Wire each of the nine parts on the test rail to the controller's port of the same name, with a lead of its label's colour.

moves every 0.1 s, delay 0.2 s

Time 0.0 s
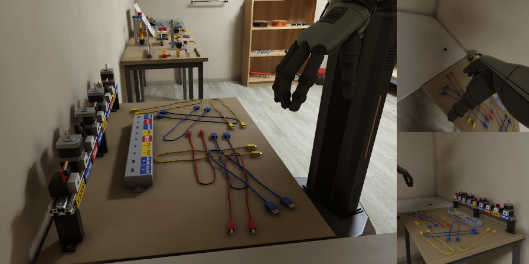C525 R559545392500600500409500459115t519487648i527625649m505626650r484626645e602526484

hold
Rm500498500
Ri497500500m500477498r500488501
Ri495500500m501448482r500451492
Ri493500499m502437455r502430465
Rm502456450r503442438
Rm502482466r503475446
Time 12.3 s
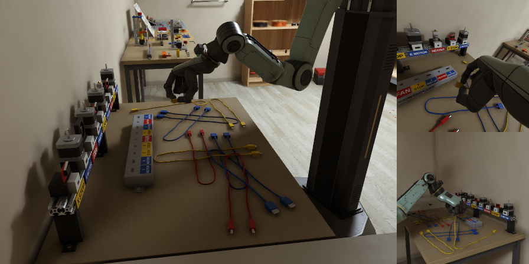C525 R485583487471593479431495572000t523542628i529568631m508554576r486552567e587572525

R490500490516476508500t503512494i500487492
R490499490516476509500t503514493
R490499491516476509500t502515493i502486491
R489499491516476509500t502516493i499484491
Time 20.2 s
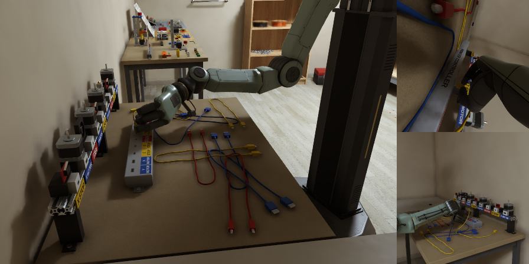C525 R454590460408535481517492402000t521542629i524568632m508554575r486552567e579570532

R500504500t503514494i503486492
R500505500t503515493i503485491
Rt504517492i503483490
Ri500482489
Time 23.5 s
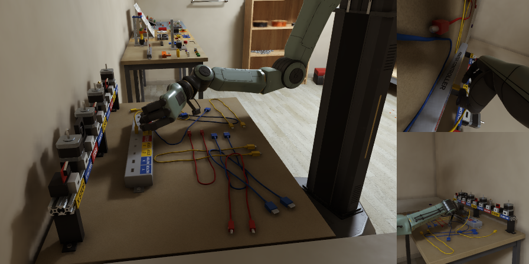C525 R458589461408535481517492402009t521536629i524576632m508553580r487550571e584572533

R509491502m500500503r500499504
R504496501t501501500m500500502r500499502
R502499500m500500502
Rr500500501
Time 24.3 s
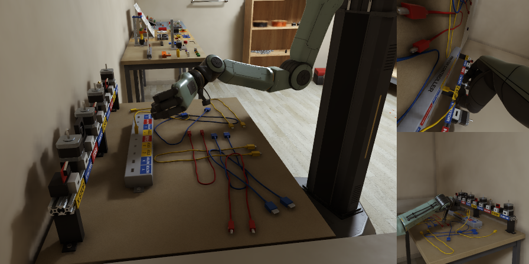C525 R466582463408535481517492402007t522538629i524575631m508553589r487548580e590574535

R501499507494510492500
R501499509491514490500
R501499510489515490500
R501498510489515491500
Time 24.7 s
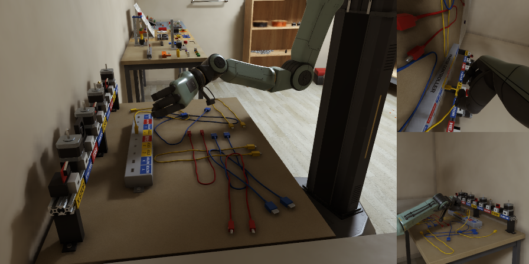C525 R466582465410542489505484401012t522534629i524578631m508553589r487548580e591575535

R502498509489515492500
R502498509489515493500
R501499510489515493500
R501499510489515493500
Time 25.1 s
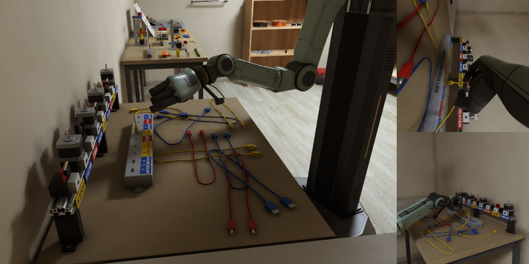C525 R467582470416554501479469407012t522534629i524578631m508553589r487548580e594575536

R502500510488516494500
R502501510488516495500
R502501510489515496500
R501501510488516496500
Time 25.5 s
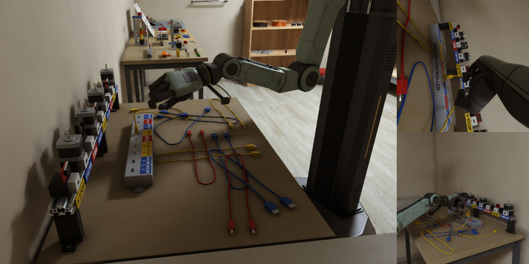C525 R468582475423563509455457422012t522534629i524578631m508553589r487548580e597576536

R501501510487516496500
R501501510488516497500
R501501511487518497500
R502501511485519497500
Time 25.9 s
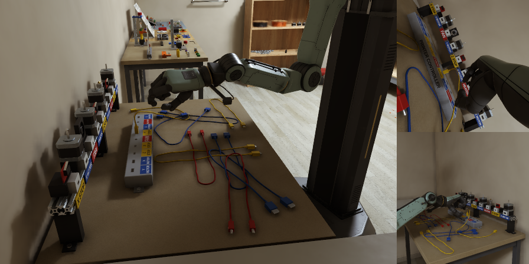C525 R469583480430570514436447444012t522534629i524578631m508553589r487548580e598576535

R502501512484520498500
R502502513483523498500
R502502513482525497500
R502503513482526497500
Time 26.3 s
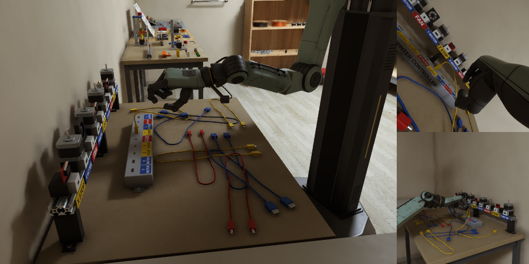C525 R470584485438576517422441478012t522534629i524578631m508553589r487548580e598576534

R502504514483526497500
R503504514483526497500
R503504513483527497500
R503505512484527497500
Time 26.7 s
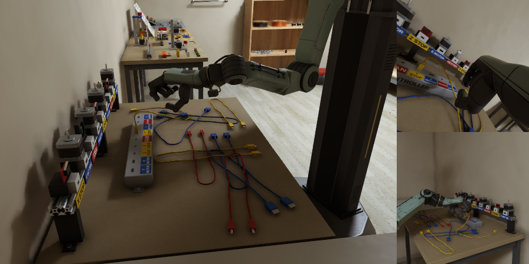C525 R471585492448584517421445526012t522534629i524578631m508553589r487548580e594574529

R503505512484527497500
R503507513484528497500
R502508513483528497500
R502511514483527498500
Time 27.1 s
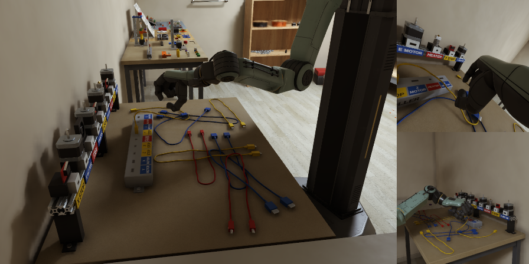C525 R473588497457589514439459568012t522534629i524578631m508553589r487548580e587571523

R502513514483526498500
R503515513484525497500
R503515512486523497500
R503512510489519498500
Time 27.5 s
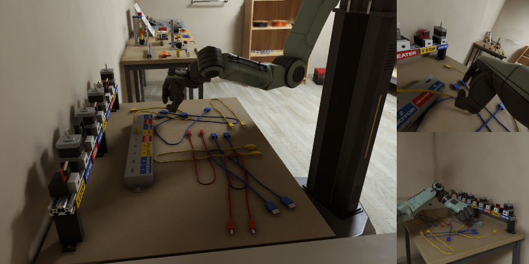C525 R474593503463593506472482594012t522534629i524578631m508553589r487548580e578567519

R502509508491514499500
R501505505494508499500
R501503502498504499500
hold
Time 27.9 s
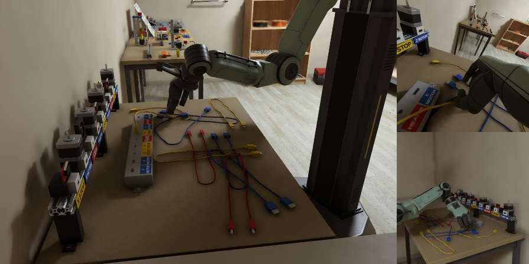C525 R475598507466594500497499600012t522534629i524578631m508553589r487548580e572564519

hold
R500500500499500500500
hold
hold
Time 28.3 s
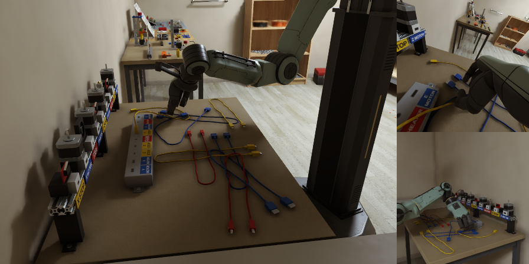C525 R475598507467594500500500600012t522534629i524578631m508553589r487548580e571564519

hold
R493502501
R485504502
R482505503
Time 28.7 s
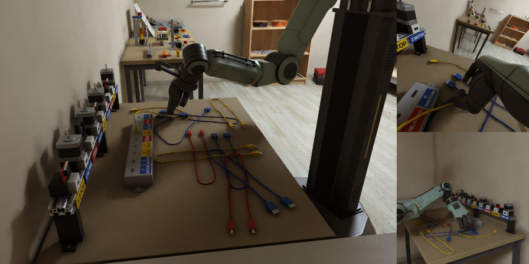C525 R475599507466594500500500600012t522534629i524578631m508553589r487548580e571564519

R483505503
R490508501
R496510499
R499507496
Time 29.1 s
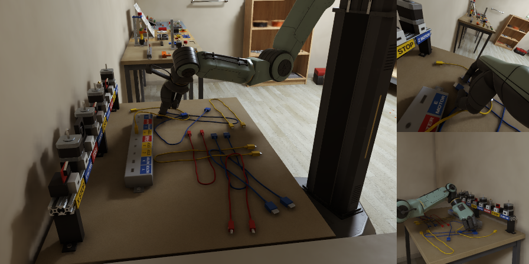C525 R468601508467594500500500600012t522534629i524578631m508553589r487548580e566561518

R500503493
R500501491
R500500491
R500500491
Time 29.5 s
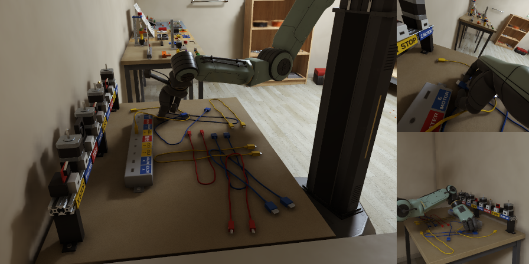C525 R467604506467594500500500600012t522534629i524578631m508553589r487548580e565560517

R500500492
R502501496
R503502500t500502500i500498500
R503503502t500505500i500495500
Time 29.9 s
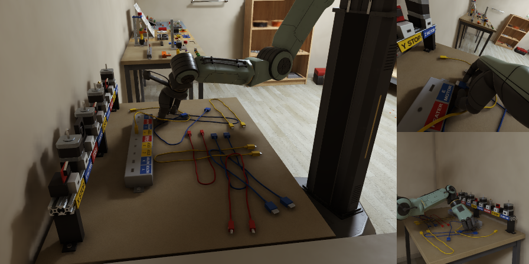C525 R467604502466594500500500600012t522534629i524578631m508553589r487548580e565559515

R503503501i500495500
Ri501495500
R500501500i501495500
Rt500501498i501496498
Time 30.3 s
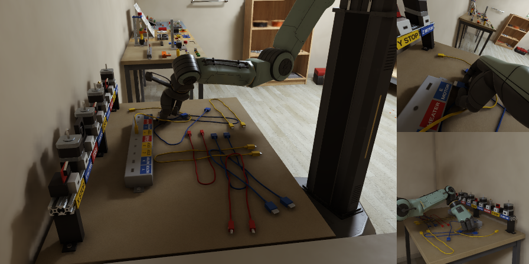C525 R469605503467594500500500600006t522538629i524574631m508553589r487548580e566560516

Rt501511494i502488493m500500497r500500497
Rt503520489i504480488m500500496r500500496
Rt503522489i504479488m500500496
Rm500500496r500500497
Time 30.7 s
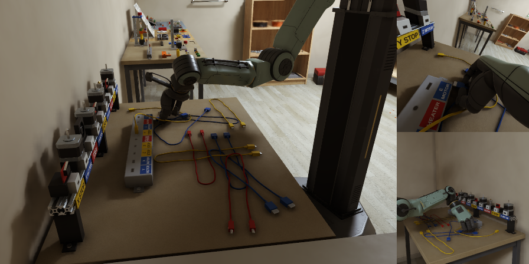C525 R469605503467594500500500600004t522539628i524571630m508553588r487549578e566560516

Rt503522488i505478487m500500496r500500497
Rt503523488m500500496r500500497
Rm500500496r500501497
Ri505477486m500500496r500501497
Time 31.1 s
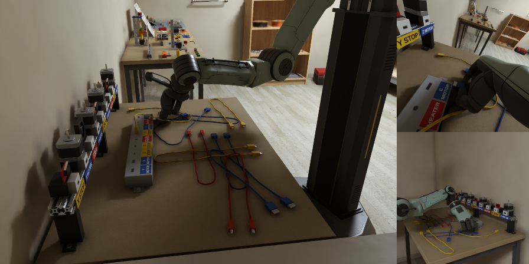C525 R469605503466594500500500600004t523539628i524571631m508553582r487549574e566560516

hold
Rm500501497r500501497
hold
R500500500
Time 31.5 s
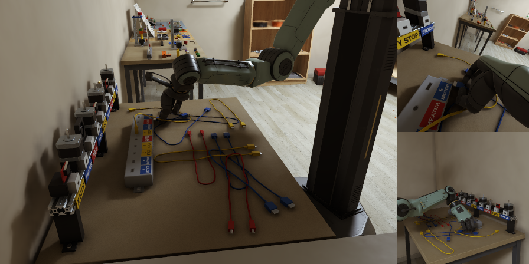C525 R469605503466594500500500600004t522539629i524571631m508553578r487550570e566560516

R500495499501499500500t503524487r500502498
R501489498503497500500
R502483496506492499500
R503480495509487499500
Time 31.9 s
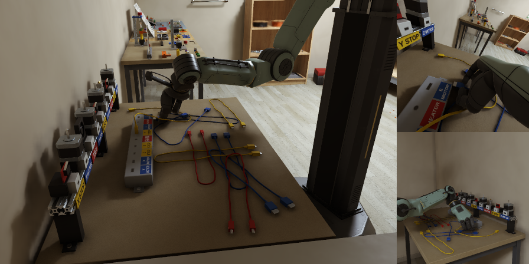C525 R469604503467594500498499600004t522539629i524571632m508554576r487552568e566560516

R504478492513481499500
R506479490517477498500
R506479488518475498500
R505481488517474498500
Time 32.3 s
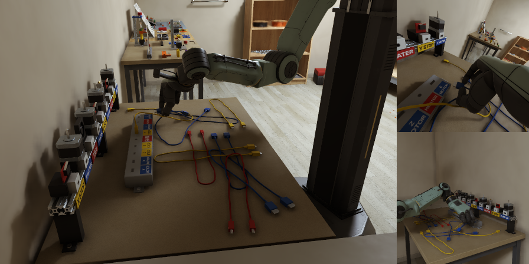C525 R470595500467594508475483595004t522539629i524571632m508554576r487552567e570562515

R502484489516473498500
R499488489516472499500
R497491489515472499500
R495492490515473500500
